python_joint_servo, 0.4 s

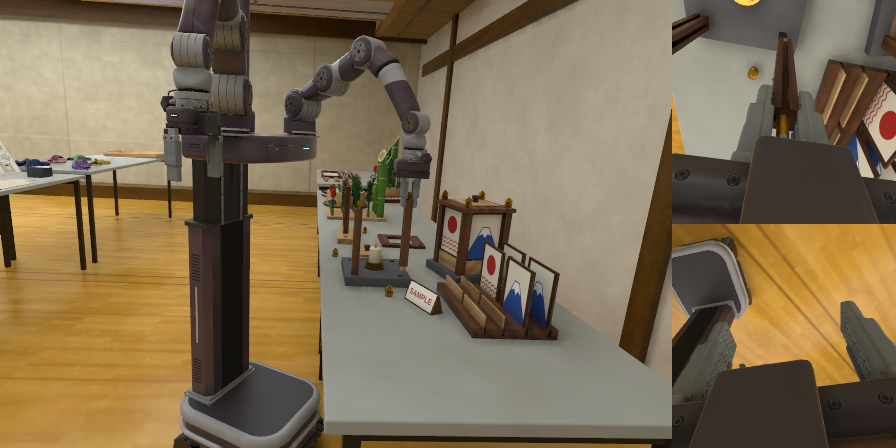R joints 60 15 28 102 0 35 -60, 239 -500 349, 0 0 -100, 0 -100 0, 94. L joints -17 61 -9 91 0 36 136, 516 48 254, 0 0 -100, 87 49 0, 21. Torso joints 885. Base. Camera 852 -1106 443, -43 88 -22, 89 45 5
right.servo_j([1.051, 0.257, 0.487, 1.787, 0.000, 0.612, -1.051])
right.gripper.move(0.094)
left.servo_j([-0.296, 1.064, -0.152, 1.594, 0.007, 0.629, 2.368])
left.gripper.move(0.021)
torso.move(0.885)
base.move(0.000, 0.000, 0.000)

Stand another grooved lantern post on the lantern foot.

left.servo_j([-0.299, 1.072, -0.132, 1.614, 0.001, 0.577, 2.389])
left.gripper.move(0.000)
